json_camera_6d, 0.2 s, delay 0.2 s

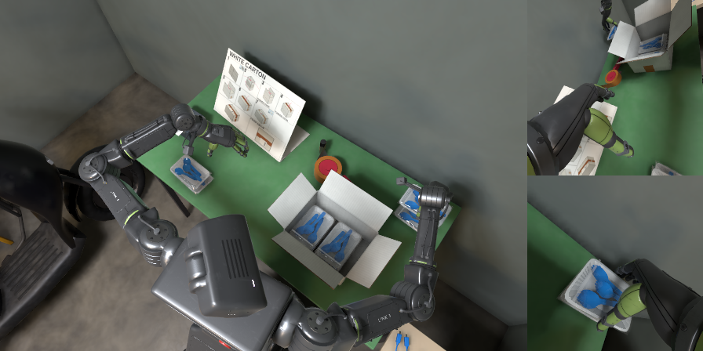R 564 93 1228, 12 55 83, 64 -68 36, 96, tips 15 -13 123, 21 103 125, 4 99 125, -13 99 121, -27 92 108. L -124 -75 1226, 6 46 89, -100 3 6, 96, tips 15 15 122, 21 -106 124, 4 -109 124, -13 -110 120, -28 -107 101. Base. Camera 1311, -7 -46 -89
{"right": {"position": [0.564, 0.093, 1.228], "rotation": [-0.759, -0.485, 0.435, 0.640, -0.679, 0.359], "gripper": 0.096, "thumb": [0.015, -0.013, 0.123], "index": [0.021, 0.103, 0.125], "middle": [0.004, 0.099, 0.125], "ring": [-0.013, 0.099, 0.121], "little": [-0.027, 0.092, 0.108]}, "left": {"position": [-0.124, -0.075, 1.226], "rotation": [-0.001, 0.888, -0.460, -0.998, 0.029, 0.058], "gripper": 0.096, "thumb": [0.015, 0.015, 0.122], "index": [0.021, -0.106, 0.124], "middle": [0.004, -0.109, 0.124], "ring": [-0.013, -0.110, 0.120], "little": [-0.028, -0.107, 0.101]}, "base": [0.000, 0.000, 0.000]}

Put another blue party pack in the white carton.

{"right": {"position": [0.564, 0.093, 1.225], "rotation": [-0.755, -0.488, 0.438, 0.645, -0.675, 0.359], "gripper": 0.085, "thumb": [0.015, 0.001, 0.126], "index": [0.021, 0.101, 0.126], "middle": [0.004, 0.096, 0.125], "ring": [-0.013, 0.098, 0.121], "little": [-0.027, 0.095, 0.106]}, "left": {"position": [-0.123, -0.075, 1.226], "rotation": [-0.001, 0.888, -0.460, -0.998, 0.029, 0.059], "gripper": 0.096, "thumb": [0.015, 0.015, 0.122], "index": [0.021, -0.109, 0.123], "middle": [0.004, -0.109, 0.123], "ring": [-0.013, -0.110, 0.120], "little": [-0.028, -0.107, 0.101]}, "base": [0.000, 0.000, 0.000]}
